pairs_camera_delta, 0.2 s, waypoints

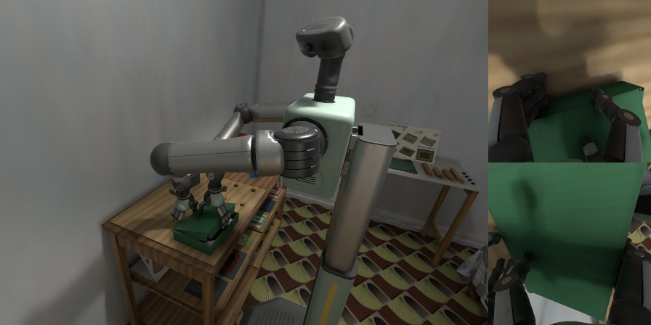R -143 253 1096, -10 90 43, 90 27 -34, 115, tips 0 -69 145, 23 64 147, 0 64 147, -23 64 147. L -275 256 1156, -5 75 66, 64 -48 59, 70, tips 0 44 146, 23 -43 147, 0 -43 146, -23 -43 146. Base. Camera 798, 6 -90 -43

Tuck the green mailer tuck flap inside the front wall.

R: position x=+7 y=+11 z=+4 rotation rx=-1.9 ry=+2.1 rz=-5.6 grip=-13 thumb thumb_x=+0 thumb_y=+9 thumb_z=+2 index index_x=+0 index_y=-6 index_z=+1 middle middle_x=+0 middle_y=-5 middle_z=+1 ring ring_x=+0 ring_y=-3 ring_z=+1 | L: position x=+3 y=+2 z=+0 rotation rx=-0.3 ry=+0.3 rz=+0.0 grip=+1 thumb thumb_x=+0 thumb_y=+0 thumb_z=-1 index index_x=+0 index_y=+0 index_z=+0 middle middle_x=+0 middle_y=+0 middle_z=+1 ring ring_x=+0 ring_y=+2 ring_z=+0 | base forward=+0 left=-1 turn_left=+0.0
